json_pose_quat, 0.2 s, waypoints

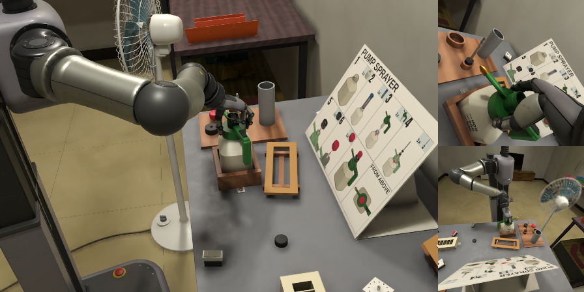R 461 -113 149, 0 0 -100, 100 5 0, 55, tips 12 6 105, 20 74 105, 5 74 105, -8 34 51. Base. Camera 131 -1023 796, 24 77 -59, 93 -35 -8
{"arm": {"position": [0.461, -0.113, 0.149], "rotation": [0.001, -0.688, -0.726, -0.001], "gripper": 0.055, "thumb": [0.012, 0.006, 0.105], "index": [0.020, 0.074, 0.105], "middle": [0.005, 0.074, 0.105], "ring": [-0.008, 0.034, 0.051]}, "base": [0.000, 0.000, 0.000]}

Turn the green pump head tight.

{"arm": {"position": [0.461, -0.114, 0.147], "rotation": [0.001, -0.803, -0.596, -0.002], "gripper": 0.041, "thumb": [0.015, 0.039, 0.098], "index": [0.019, 0.057, 0.104], "middle": [0.004, 0.056, 0.102], "ring": [-0.008, 0.034, 0.049]}}
